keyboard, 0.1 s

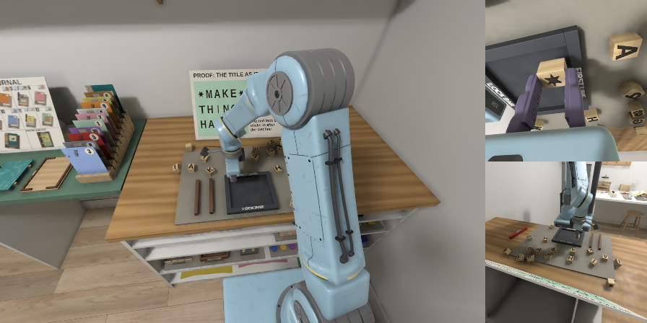R -37 551 479, 0 100 0, -12 0 99, 29. Camera 621, 0 72 69, 100 0 0

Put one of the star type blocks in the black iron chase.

> f6 x29
